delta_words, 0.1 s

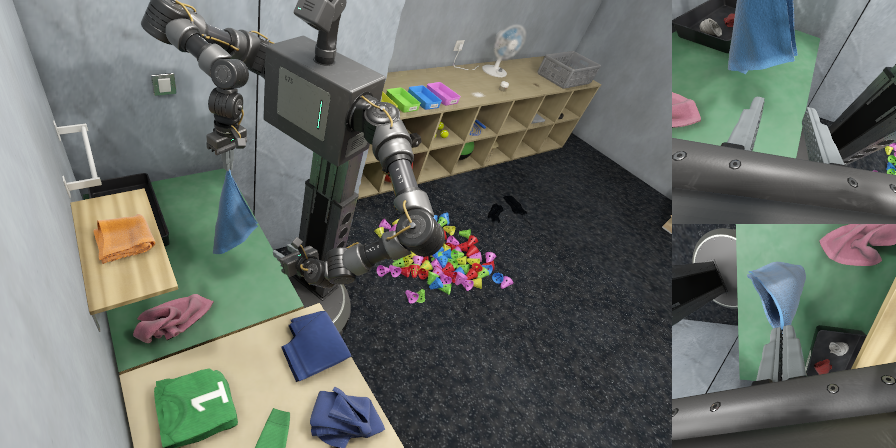R -210 814 1050, 0 100 0, -65 0 -76, 1. L -17 1020 910, -55 42 72, 79 0 61, 43. Base. Camera 2058, 10 69 72, 99 -15 0

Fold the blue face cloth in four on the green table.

R right 0 tipaway 0 close 1 B500500500
